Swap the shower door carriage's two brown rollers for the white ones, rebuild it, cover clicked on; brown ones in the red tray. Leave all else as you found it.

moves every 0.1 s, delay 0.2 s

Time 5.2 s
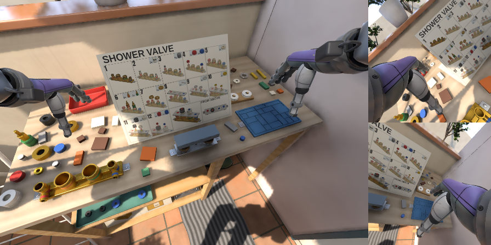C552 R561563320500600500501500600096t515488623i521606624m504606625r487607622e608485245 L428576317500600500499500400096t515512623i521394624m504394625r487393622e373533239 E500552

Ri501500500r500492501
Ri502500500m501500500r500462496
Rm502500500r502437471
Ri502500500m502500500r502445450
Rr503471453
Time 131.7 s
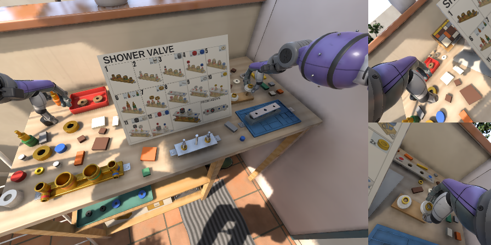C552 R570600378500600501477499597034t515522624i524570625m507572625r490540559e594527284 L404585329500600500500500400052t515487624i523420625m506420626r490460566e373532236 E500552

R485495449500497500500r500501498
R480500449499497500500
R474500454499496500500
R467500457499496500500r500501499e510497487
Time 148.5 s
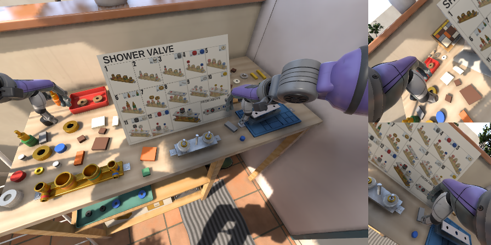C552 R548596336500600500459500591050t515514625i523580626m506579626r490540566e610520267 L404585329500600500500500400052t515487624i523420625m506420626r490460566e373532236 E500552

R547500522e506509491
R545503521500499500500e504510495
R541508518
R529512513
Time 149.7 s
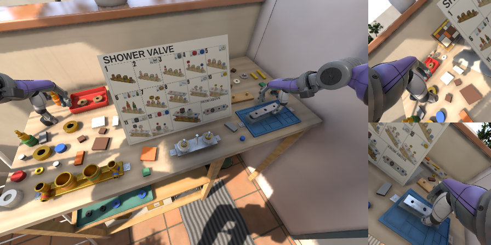C552 R579602350500600500458500591050t515514625i523580626m506579626r490540566e613526264 L404585329500600500500500400052t515487624i523420625m506420626r490460566e373532236 E500552

R500506500t500505500i500494500m500495500
R500513501
R500515501t500505500m500495500
R500512500t500503499i500497499
R500507499t500509499i500495499m500496499r500501498
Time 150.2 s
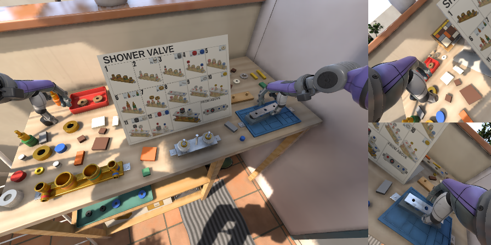C552 R579606350500600500458500591041t515519625i523574626m506574625r490540566e612528265 L404585329500600500500500400052t515487624i523420625m506420626r490460566e372532236 E500552

R500502500t500501500i500500499m500499500r500501500
Ri500501500
Rm500502500r500500501
Rt500502500i500498500m500497500
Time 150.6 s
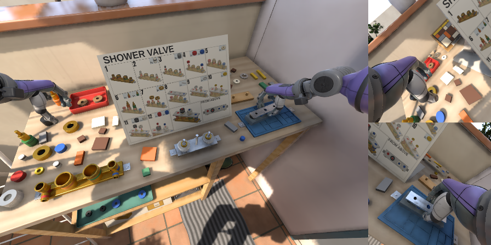C552 R579608350500600500458500591035t515522624i523572625m506572625r490541566e612529265 L404585329500600500500500400052t515487624i523420625m506420626r490460566e373532236 E500552

Rt500505500i500496500m500495500
hold
Rt500505500i500496500m500495500
Rt500504500i500496500m500495500
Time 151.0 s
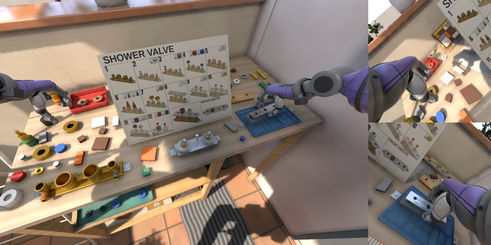C552 R579608350500600500458500591029t515525624i523570625m506568625r490541566e612529265 L404585329500600500500500400052t515487624i523420625m506420626r490460566e373532236 E500552

Rt500504500i500496500m500499500
Rt500499500i500496501
Rt501513497i500496499m500494498r500500499
Rt502525492i499490497m500487495r500500497
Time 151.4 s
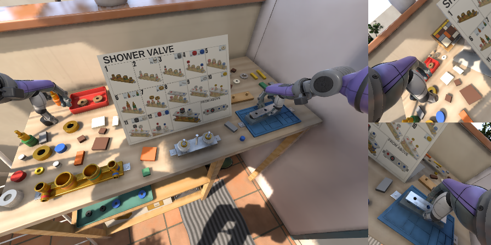C552 R579608350500600500458500591026t515526625i524566626m506567626r490541566e612528265 L404585329500600500500500400052t515487624i523420625m506420626r490460566e373532236 E500552

Rt504535485i498485494m499483492
R500499500t503533486m499484493r500500497
R500490500t503533486i498484494m499482492r500500497
R498480499
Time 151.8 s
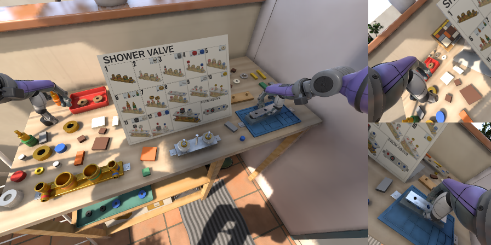C552 R579608350500600500458500591022t516529624i524566625m506566625r490541563e612528265 L404585329500600500500500400052t515487624i523420625m506420626r490460566e372532236 E500552

R488473494500501500500m499482493r500500497e504485493
R476472489500502500500e503484495
R465481484500502500500r500501497e502487496
R456491479500502500500e498492502
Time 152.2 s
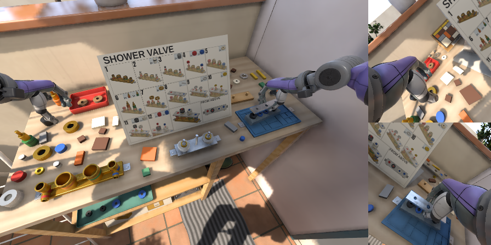C552 R573598348500600500459500591022t516529624i524566625m506566625r490541560e613523263 L404585329500600500500500400052t515487624i523420625m506420626r490460566e372532236 E500552

R453496478500502500500
R452499477r500501498
R454501477499502500500
R452500478
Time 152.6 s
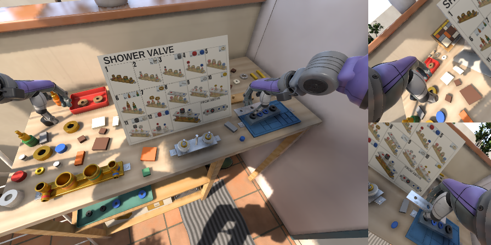C552 R551596337501600500462500592022t516529624i524566625m505565626r490542557e612522265 L404586329500600500500500400052t515487624i523420625m506420626r490460566e373532236 E500552

R453500478500502501500e485500520
R452500477500502501500
R453500477499502500500
R453500477499502500500
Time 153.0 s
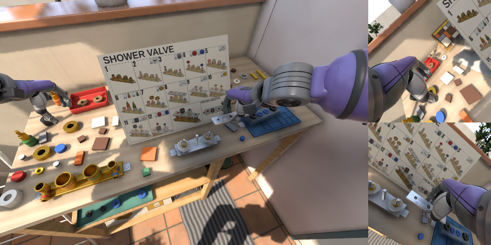C552 R533595329500600500464500593022t516529624i524566625m505565626r490542556e606522273 L404585329500600500500500400052t515487624i523420625m506420626r490460566e373532236 E500552

R454502478500502500500
R459506481e468506526
R472511487
R487514493500501501500
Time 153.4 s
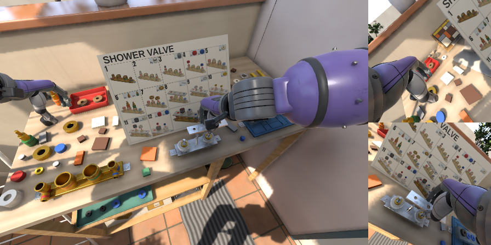C552 R512597319500600500467500594022t516529624i524566625m505565626r490542556e593525285 L404585329500600500500500400052t515487624i523420625m506420626r490460566e373532236 E500552

R495511497
R499504500500500500500
hold
hold
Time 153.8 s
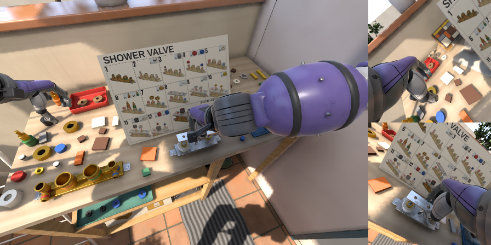C552 R509601318500600500468500595022t516529624i524566625m505565626r490542556e590529288 L404585329500600500500500400052t515487624i523420625m506420626r490460566e372532236 E500552

hold
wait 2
R500500499500499500500
R500500499500497500500
R501501500500496500500
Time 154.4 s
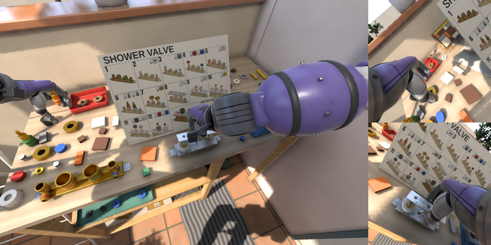C552 R510601318500600500467500594022t516529624i524566625m505565626r490542556e590528287 L404585329500600500500500400052t515487624i523420625m506420626r490460566e373532236 E500552

R501503500
R500505500
R500505500
R500505500
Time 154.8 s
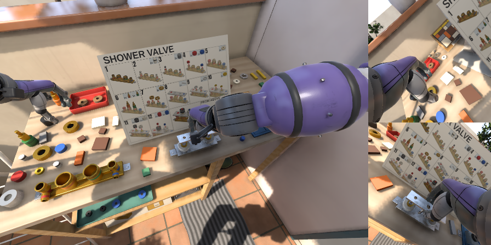C552 R510602318500600500464500593022t516529624i524566625m505565626r490542556e590529287 L404585329500600500500500400052t515487624i523420625m506420626r490460566e373532236 E500552

R500505500
R500505500
R500505500
R500505500
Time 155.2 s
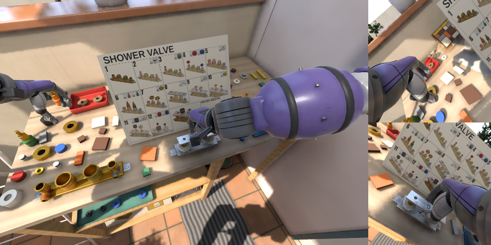C552 R510604318500600500464500593022t516529624i524566625m505565626r490542556e590531287 L404585329500600500500500400052t515487624i523420625m506420626r490460566e373532236 E500552

R500505500t502533486i497483494r500501500
R500505500
R500506500
R500506500
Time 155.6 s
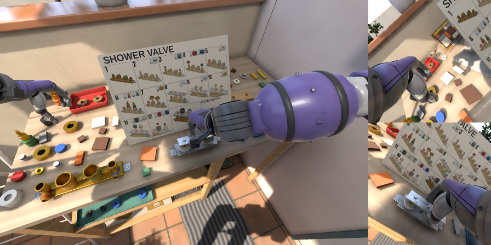C552 R510606318500600500464500593022t515529624i523566625m505565626r490543556e590532287 L404585329500600500500500400052t515487624i523420625m506420626r490460566e373532236 E500552

R500505500e499500501
R500503500
hold
R500501500
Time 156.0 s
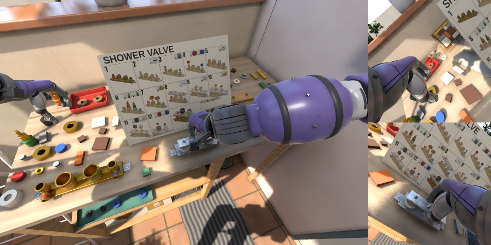C552 R510608318500600500464500593022t515529624i523566625m505565626r490543556e589533287 L404585329500600500500500400052t515487624i523420625m506420626r490460566e373532236 E500552

hold
hold
Rt500517495i499491498m501491497
Rt500501500i500499500m500499500
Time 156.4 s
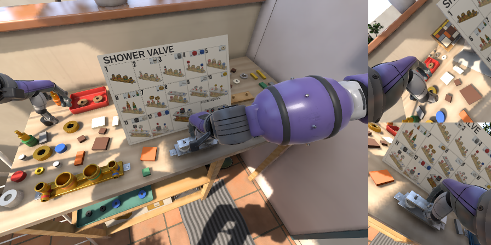C552 R510609318500600500464500593023t515528624i523566625m506566626r490543556e589533287 L404585329500600500500500400052t515487624i523420625m506420626r490460566e373532236 E500552

Rt500499500i500501500m500501500
R500498499t500499500i500502500m499502500
R500490499t500499500i500502500m500502500
R500480500t500498500i500503500m500502500
R500476500t500493500i500507500m500506500r500498504
R500479500i501505500r500499505
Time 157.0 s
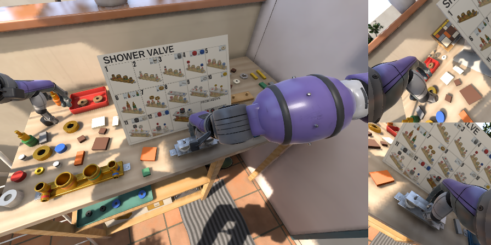C552 R510606318500600500464500593027t515526625i523569625m505568626r490543556e590531287 L404585329500600500500500400052t515487624i523420625m506420626r490460566e373532236 E500552

R500487501t500496500i501502500m501504499r500499505e500489500
Rr500499505
Rr500499504
R500500500r500499504
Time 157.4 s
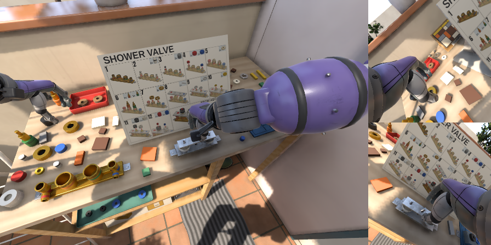C552 R510598318500600500464500593039t515520625i524574625m506574626r490542561e591526287 L404585329500600500500500400052t515487624i523420625m506420626r490460566e373532236 E500552

hold
Rt500497500i499505501m500496498
Rt500487501i497515502m499483488
Rt500476500i496525500m499471467
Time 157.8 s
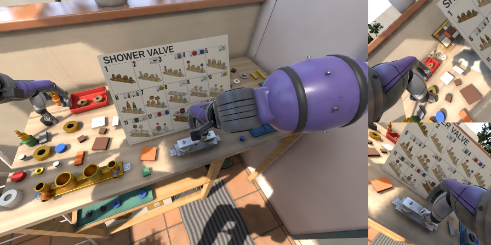C552 R510598318500600500464500593039t515520625i524574626m506573625r490541566e591526287 L404585329500600500500500400052t515487624i523420625m506420626r490460566e373532236 E500552

Rt500472498i495526497m500476458
Rt500479497i494518496m501488464
Rm501498481
Rm500500492
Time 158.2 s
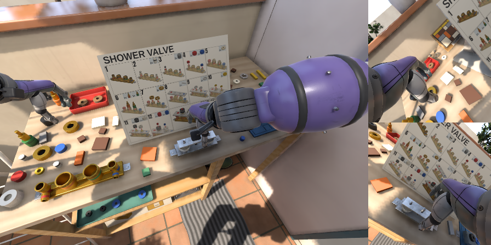C552 R510598318500600500464500593066t515492624i518603624m506544582r490541566e591526287 L404585329500600500500500400052t515487624i523420625m506420626r490460566e373532236 E500552

hold
hold
hold
R511500505t500508502i500492502
R523500511t500514502i500485502
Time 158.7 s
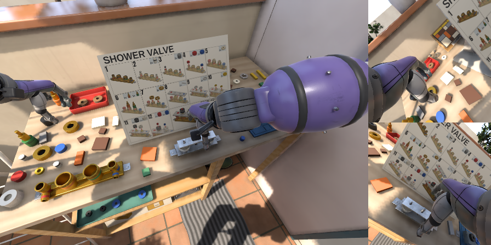C552 R510598318500600500464500593072t515488623i515606623m506544574r490541566e591526287 L404585329500600500500500400052t515487624i523420625m506420626r490460566e373532236 E500552

R531500514500499500500t500515500i500482496
R533500515t500513495i500487492e522494481
R534500516t500510489i500489485e522494480
R533499517500499500500t501511484i501489487e519495481
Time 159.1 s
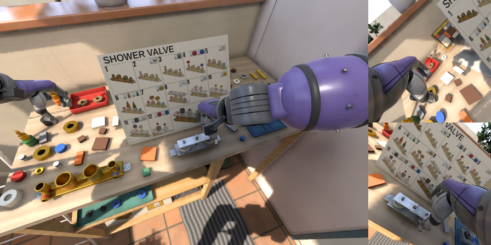C552 R520598322500600500463500593049t515502624i515588623m506544574r490541566e600525280 L404585329500600500500500400052t515487624i523420625m506420626r490460566e372532236 E500552

R535500517t501509487i501489491e518495481
R534500516t501512492i501490497e515495483
R534501516500499500500t500510497i500497499
R533499517t500504499i501495498m500499499r500500499
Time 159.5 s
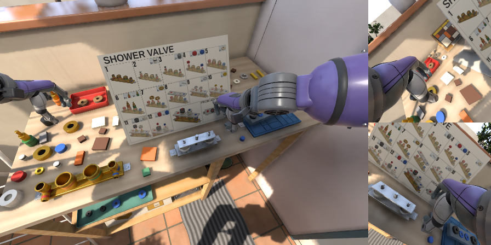C552 R535598329500600500462500592029t516515608i516574608m506544574r490541566e607523272 L404585329500600500500500400052t515487624i523420625m506420626r490460566e372532236 E500552

R534500516t500499500i500498500m500499500r500499500
R534500516500499500500t500500499
R535500516t501502500i500499501r500500501
R534500516t501504500
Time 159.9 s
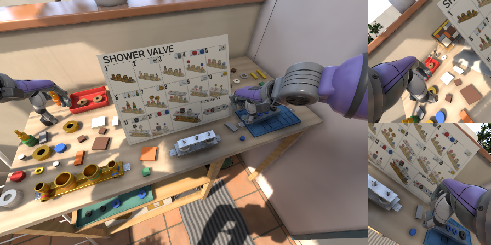C552 R549598336500600500461500592020t516521607i517569607m506543574r490540565e611522266 L404585329500600500500500400052t515487624i523420625m506420626r490460566e373532236 E500552

R533501516t500506498i501493497m500501499r500500499
R533503517500499499500t500501500i500500499m500501500r501500500
R531509515t500501500i500501500r500500501
R528515513500499500500t500499501r500500501
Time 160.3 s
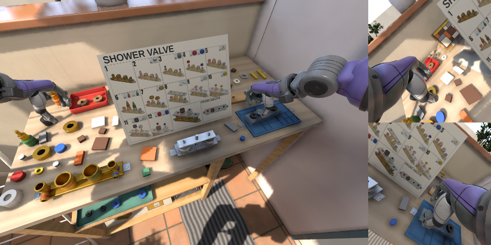C552 R564598343500600500460500592014t517526606i518566607m506543574r490540566e613522263 L404585329500600500500500400052t515487624i523420625m506420626r490460566e373532236 E500552

R519520509
R509522504
R502515501
hold
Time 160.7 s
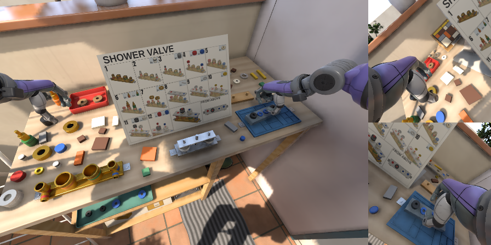C552 R574605348500600499459500591016t517526606i517568607m506544574r490540566e612526265 L404585329500600500500500400052t515487624i523420625m506420626r490460566e372532236 E500552

hold
hold
hold
hold
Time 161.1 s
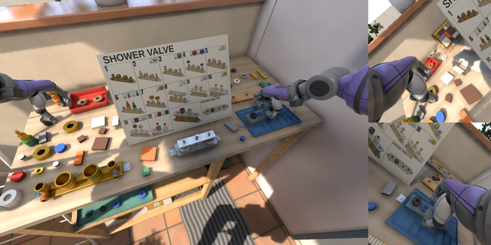C552 R575608348500600500459500591016t517525606i517568607m506544574r490540566e612527265 L404585329500600500500500400052t515487624i523420625m506420626r490460566e373532236 E500552

hold
R500506499
R500512499
R499513500
R499511500
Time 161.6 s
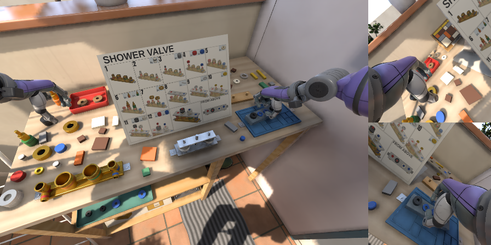C552 R575610348500600500459500591016t517525606i517568607m506544574r490540566e611528266 L404585329500600500500500400052t515487624i523420625m506420626r490460566e373532236 E500552

R500506500
hold
R500500500
hold
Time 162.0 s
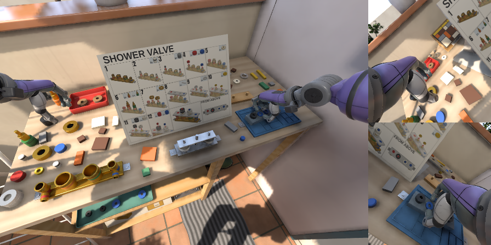C552 R574613348500600500459500591016t517525606i517568607m506544574r490540566e611529266 L404585329500600500500500400052t515487624i523420625m506420626r490460566e373532236 E500552

Rt500503500i500498500
Rt501505500i501495500
hold
Ri500495500
Ri500495500
Rt500501500i500495500
Rt500499500i500499500
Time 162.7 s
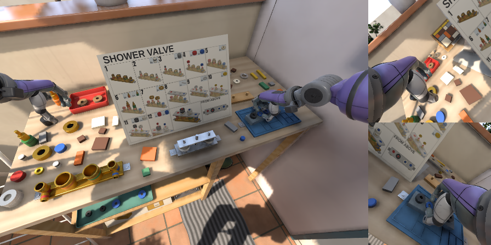C552 R574613348500600500459500591008t518530606i518563608m506544574r490540566e611529266 L404585329500600500500500400052t515487624i523420625m506420626r490460566e373532236 E500552

Rt500501499i501498499r500500499
Rt500503498i501497498m500500497r500500497
Rt500502498
R500499500t500505498i500494498m500500497r500500497
R500491500m500500497r500500497
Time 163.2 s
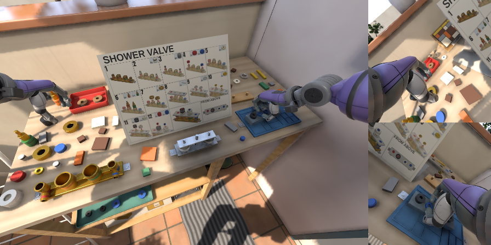C552 R574613348500600500459500591008t518530606i518562608m506544572r490540565e611529266 L404585329500600500500500400052t515487624i523420625m506420626r490460566e373532236 E500552

R498482499t500506498i501493497m500500497r500500497
R491474496i501492496m500500497r500500497
R480472491500501500500m500500497r500500497
R465479485e501488498
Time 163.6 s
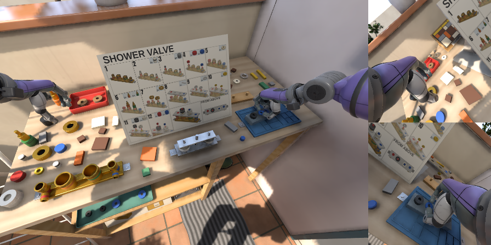C552 R574608347500600500459500591008t518530607i518562608m506544569r490540561e612527264 L404585329500600500500500400052t515487624i523420625m506420626r490460566e372532236 E500552

R455490480500502500500m500500497r500501497e497493504
R450497477e493499510
R449500477500502500500m500500497e492504512
R449500477t500507496m500501498r500501499e489504516
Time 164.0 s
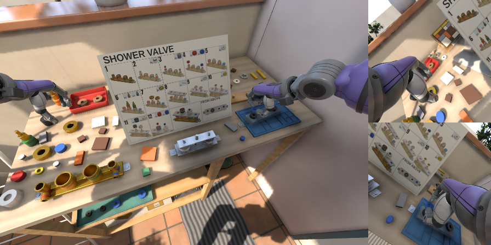C552 R558601340500600500461500592008t518530607i518561608m506544565r490541558e611524266 L404586329500600500500500400052t515487624i523420625m506420626r490460566e373532236 E500552

R448500477500502500500
R449500477
R449500477500502501500r500501499
R450501477e472507527
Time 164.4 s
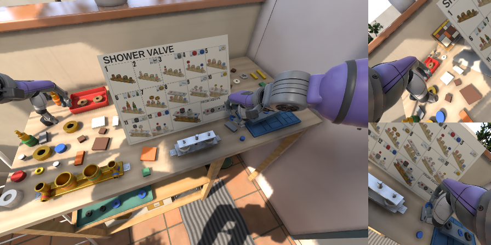C552 R535601330501600500463500593008t518530607i518562608m506545563r490542556e605527274 L404585329500600500500500400052t515487624i523420625m506420626r490460566e373532236 E500552

R450500477500502500500e465505530
R450501477e460507530
R453503478500501500500e461511526
R464507483e467512519
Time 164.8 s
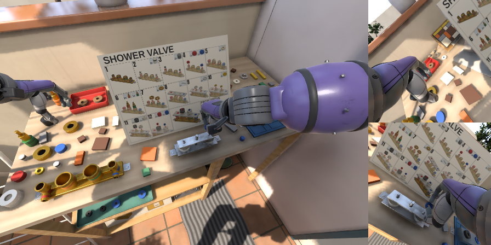C552 R513601321500600501466499594008t518530607i518562608m506545563r490543555e591530287 L404586329500600500500500400052t515487624i523420625m506420626r490460566e373532236 E500552

R478510490500501500500
R490508495
hold
hold
